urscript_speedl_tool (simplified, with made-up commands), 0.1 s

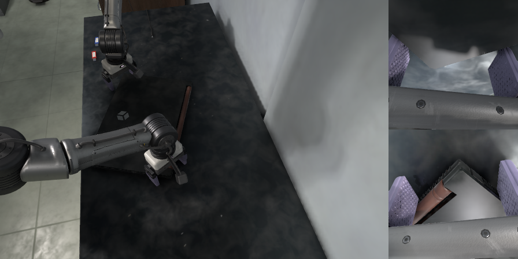R -76 729 371, 6 100 -6, -74 0 -67, 94. L -272 729 747, -5 100 6, -73 1 -68, 94. Base. Camera 755, 0 82 58, 100 0 0

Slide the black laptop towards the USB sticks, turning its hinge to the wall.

right: speedl(in_tool([-0.050, -0.046, -0.009, -0.02, 0.18, -0.41]), a=5)
right: rq_move(0)
left: speedl(in_tool([-0.079, 0.102, 0.007, -0.08, -0.14, -0.42]), a=5)
left: rq_move(0)
set_base([0.000, 0.000, 0.00])
